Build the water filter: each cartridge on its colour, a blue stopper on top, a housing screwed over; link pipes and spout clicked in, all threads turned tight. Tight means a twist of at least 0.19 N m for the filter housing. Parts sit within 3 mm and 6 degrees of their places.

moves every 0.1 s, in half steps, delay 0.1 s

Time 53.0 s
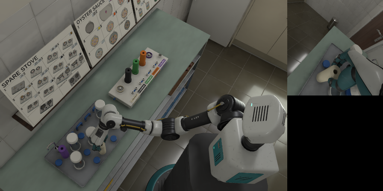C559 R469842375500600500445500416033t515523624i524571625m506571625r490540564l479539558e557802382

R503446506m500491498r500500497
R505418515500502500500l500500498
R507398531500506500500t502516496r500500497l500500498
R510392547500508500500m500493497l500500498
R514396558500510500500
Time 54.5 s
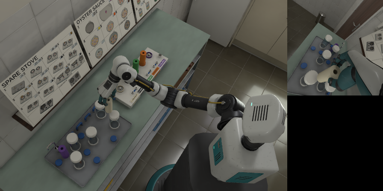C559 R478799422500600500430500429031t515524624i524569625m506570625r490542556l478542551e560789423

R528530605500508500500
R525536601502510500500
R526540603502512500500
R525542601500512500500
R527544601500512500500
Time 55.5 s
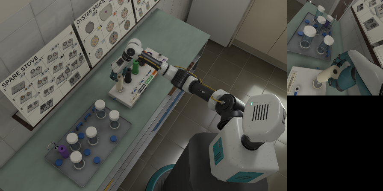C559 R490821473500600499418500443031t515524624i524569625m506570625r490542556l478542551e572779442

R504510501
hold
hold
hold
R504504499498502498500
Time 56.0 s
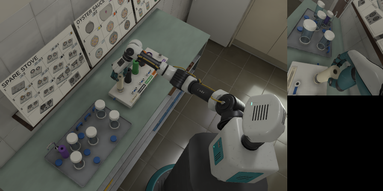C559 R490825475500600500417500444031t515524624i524569625m506570625r490542556l478542551e571779442

R504512499
R504518497
R503516495500500500500
R503518495
R503518495
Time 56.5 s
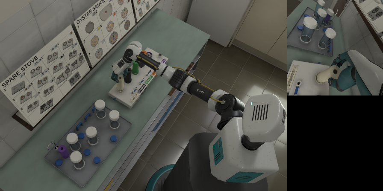C559 R491829475501600499417500444031t515524624i524569625m506570625r490542556l478542551e570779441

R503514495
R504508497
R504502497
hold
hold
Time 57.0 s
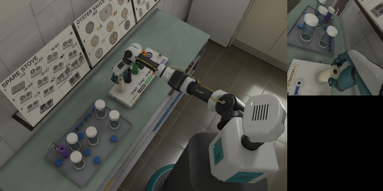C559 R491833475501600499417500444031t515524624i524569625m506570625r490542556l478542551e569779440

hold
hold
hold
R505496495
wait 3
Rt501512497i499494499m500495499r500501500
Rt500504500i500498500m500498500
Rt500499500i500501500m500501500r500499500
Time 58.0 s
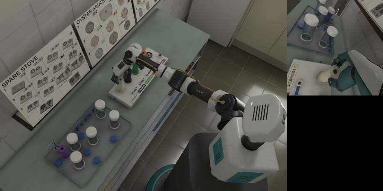C559 R491833475501600499417500444031t515523624i524570625m506570625r490542556l478542551e569779440

Rt500497500i500503500m500503500r500499500
Rt500495500i500505500m500505500
Rt500491500i500510500m500510500r500499504l500498503
Rt500493500i500507500m500507500l500499503
Rt500496500m500504500r500499508l501498506
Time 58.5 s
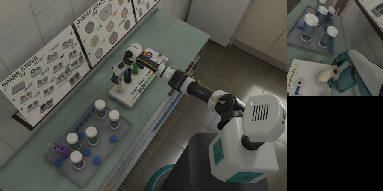C559 R491833475501600499417500444043t515518624i524575626m506576625r490541557l478541551e569779440

Rl501499503
Rl500500502
R503492495r500500502l500499503
R503480495
R500464490r500500501
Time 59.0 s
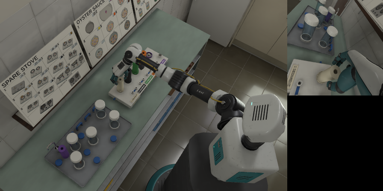C559 R491833475501600499417500444051t515514624i524580626m506580625r490540565l478540556e569779440

R497452468500498500500l500500502
R490450443500494500500
R484454416500494500500
R479458398500496500500
R477462388500496500500
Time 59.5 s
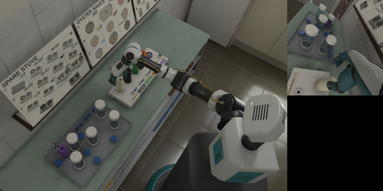C559 R488823466501600499418500442051t515514624i524580626m506580625r490540566l478539560e573783440

R477464386
R475468389
R475470389
R475476389500498500500
R477484386
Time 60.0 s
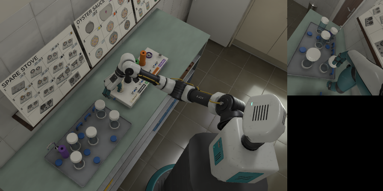C559 R482816438501600499419501441051t515514624i524580626m506580625r490540566l478539560e571791431

R474492385
R474500385500498502500
R475510387500496502500
R477520386
R477526388500496500500
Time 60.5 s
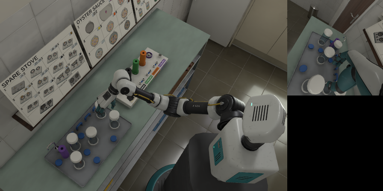C559 R475815411500600500421500439051t515514624i524580626m506580625r490540566l478539560e563799410

R478534392
R476540395
R476548397500498502500
R479556402500496502500
R480564408
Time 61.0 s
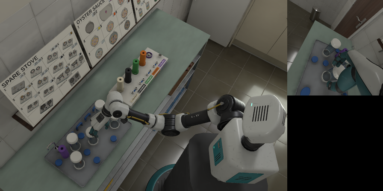C559 R469825384501600499422500438051t515514624i524580626m506580625r490540566l478539560e558803386

R484576418
R486584427500498502500
R490592441500496502500
R490590451
R495572468
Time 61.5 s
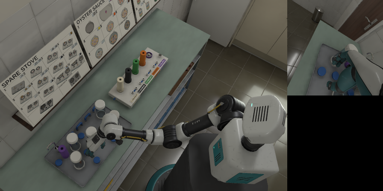C559 R464845365500600499424500435051t515514624i524580626m506580625r490540566l478539560e559802372

R497548482
R501520494
R501506496
hold
hold
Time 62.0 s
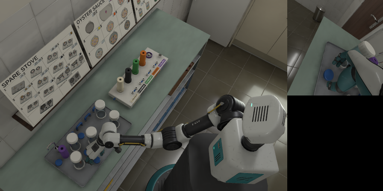C559 R463856360500600500424500435051t515514624i524580626m506580625r490540566l478539560e558802370

hold
hold
R502496500
R500496500
R500496502
R500496500
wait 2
R502512498502498500500t500503500i500498500m500499500
